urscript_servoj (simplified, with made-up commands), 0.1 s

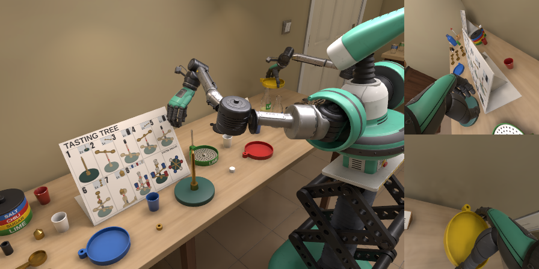R joints 89 49 -72 70 -127 71 -131, 683 -381 937, 0 0 -100, 89 -45 -1, 96, tips 17 -23 117, 21 117 117, 4 117 120, -13 113 119, -28 107 101. L joints 112 57 -93 84 62 -115 110, 547 430 1025, 0 -1 -100, 5 -100 1, 30, tips 15 -24 124, 21 -69 125, 4 -70 125, -12 -70 121, -28 -72 109. Torso joints 213. Base. Camera -284 1018 1556, 66 -56 -51, -66 -75 -3
right: servoj([1.5478, 0.8632, -1.2553, 1.2206, -2.2116, 1.2463, -2.2944])
right: rq_move(0)
right: set_thumb([0.017, -0.023, 0.117])
right: set_index([0.021, 0.117, 0.117])
right: set_middle([0.004, 0.117, 0.120])
right: set_ring([-0.013, 0.113, 0.119])
right: set_little([-0.028, 0.107, 0.101])
left: servoj([1.9599, 0.9946, -1.6217, 1.4690, 1.0773, -2.0012, 1.9252])
left: rq_move(175)
left: set_thumb([0.015, -0.024, 0.124])
left: set_index([0.021, -0.069, 0.125])
left: set_middle([0.004, -0.070, 0.125])
left: set_ring([-0.012, -0.070, 0.121])
left: set_little([-0.028, -0.072, 0.109])
set_torso([0.213])
set_base([0.000, 0.000, 0.0000])

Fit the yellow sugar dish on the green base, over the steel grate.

right: servoj([1.6208, 0.8311, -1.2505, 1.3093, -2.2289, 1.4093, -2.1919])
right: set_thumb([0.014, -0.002, 0.123])
right: set_index([0.021, 0.099, 0.123])
right: set_middle([0.004, 0.106, 0.122])
right: set_ring([-0.012, 0.107, 0.121])
right: set_little([-0.028, 0.108, 0.100])
left: servoj([1.9598, 0.9954, -1.6216, 1.4694, 1.0773, -2.0007, 1.9249])
left: rq_move(174)
left: set_thumb([0.015, -0.023, 0.124])
set_base([0.000, 0.000, -0.0004])
